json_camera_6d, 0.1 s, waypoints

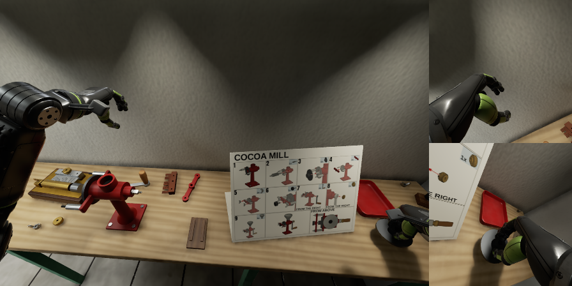R 560 268 517, 12 77 62, 50 -59 64, 20, tips 15 29 124, 24 65 126, 5 64 125, -10 41 57, -22 41 51. L -291 -82 513, 4 39 92, -7 92 -39, 46, tips 15 -16 125, 24 -78 125, 7 -77 125, -10 -40 66, -21 -39 60. Base. Head 4 40. Camera 606, 0 -77 -64
{"right": {"position": [0.560, 0.268, 0.517], "rotation": [-0.860, -0.233, 0.455, 0.497, -0.589, 0.638], "gripper": 0.020, "thumb": [0.015, 0.029, 0.124], "index": [0.024, 0.065, 0.126], "middle": [0.005, 0.064, 0.125], "ring": [-0.010, 0.041, 0.057], "little": [-0.022, 0.041, 0.051]}, "left": {"position": [-0.291, -0.082, 0.513], "rotation": [0.997, 0.045, -0.062, -0.066, 0.918, -0.392], "gripper": 0.046, "thumb": [0.015, -0.016, 0.125], "index": [0.024, -0.078, 0.125], "middle": [0.007, -0.077, 0.125], "ring": [-0.010, -0.040, 0.066], "little": [-0.021, -0.039, 0.060]}, "base": [0.000, 0.000, 0.000], "head": [0.074, 0.690]}

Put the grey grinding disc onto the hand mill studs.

{"right": {"position": [0.558, 0.224, 0.482], "rotation": [-0.753, -0.058, 0.656, 0.523, -0.657, 0.543], "gripper": 0.006, "thumb": [0.018, 0.061, 0.110], "index": [0.021, 0.046, 0.119], "middle": [0.005, 0.049, 0.118], "ring": [-0.010, 0.043, 0.056], "little": [-0.022, 0.042, 0.051]}, "left": {"position": [-0.291, -0.082, 0.513], "rotation": [0.997, 0.055, -0.062, -0.075, 0.918, -0.391], "gripper": 0.046, "thumb": [0.015, -0.016, 0.125], "index": [0.023, -0.078, 0.125], "middle": [0.007, -0.077, 0.125], "ring": [-0.010, -0.040, 0.066], "little": [-0.021, -0.039, 0.060]}, "base": [-0.001, 0.001, 0.000], "head": [0.074, 0.690]}
